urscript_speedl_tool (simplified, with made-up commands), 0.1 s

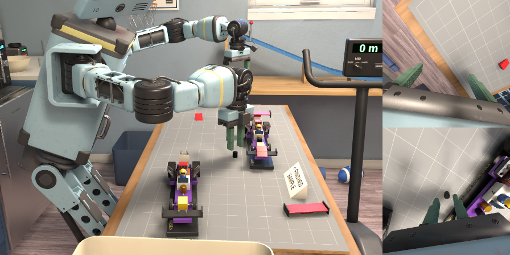R 131 475 1157, 0 100 0, 77 0 64, 32. L 194 386 1723, 0 100 0, -78 0 -63, 110. Base. Camera 528, 0 34 94, 100 1 0

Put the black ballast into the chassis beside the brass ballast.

right: speedl(in_tool([0.014, 0.010, 0.041, 0.00, 0.00, 0.00]), a=5)
right: rq_move(180)
left: speedl(in_tool([0.000, 0.000, 0.000, 0.00, 0.00, 0.00]), a=5)
left: rq_move(1)
set_base([0.000, 0.000, 0.00])
